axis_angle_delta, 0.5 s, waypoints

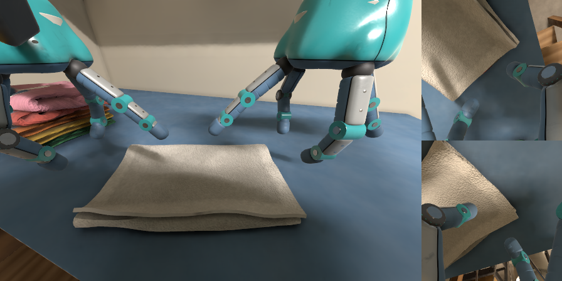R 322 -77 101, 0 1 -100, -99 -13 0, 44, tips 0 -29 123, 92 0 112, 0 29 123, -96 0 108. L 287 174 99, 0 0 -100, -99 -13 0, 44, tips 0 29 123, 96 0 108, 0 -29 123, -90 0 114. Base. Head 6 31. Camera 167 9 186, 85 9 -52, 10 -99 0

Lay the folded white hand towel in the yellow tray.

right position: 0.2 -0.8 0.5; rotation: -0.08 0.22 -0.97 0.5; gripper: 4.4; index: 0.3 0.0 -0.3; middle: 0.0 0.0 0.0; ring: 0.0 0.0 0.0
left position: 0.3 0.1 0.1; rotation: -0.12 0.03 0.99 3.5; gripper: 4.1; thumb: 0.0 -0.3 -0.1; index: 0.0 0.0 0.0; middle: 0.0 0.3 -0.1; ring: -0.6 0.0 -0.5
